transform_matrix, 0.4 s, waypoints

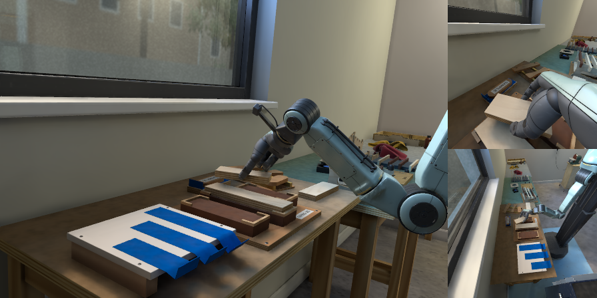R 633 30 56, 53 16 -83, 29 -96 0, 38, tips 19 16 149, 20 92 150, 8 54 76, -13 51 67. Base. Camera 162 986 304, 49 -85 -18, -86 -51 8
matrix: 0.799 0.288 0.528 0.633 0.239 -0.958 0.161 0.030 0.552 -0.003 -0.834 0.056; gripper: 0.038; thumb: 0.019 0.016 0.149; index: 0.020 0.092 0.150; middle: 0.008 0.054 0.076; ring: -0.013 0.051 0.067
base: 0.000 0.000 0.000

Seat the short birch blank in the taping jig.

matrix: 0.839 0.006 0.544 0.587 0.005 -1.000 0.003 -0.006 0.544 0.001 -0.839 0.040; gripper: 0.022; thumb: 0.021 0.034 0.147; index: 0.022 0.075 0.147; middle: 0.008 0.053 0.076; ring: -0.013 0.051 0.068
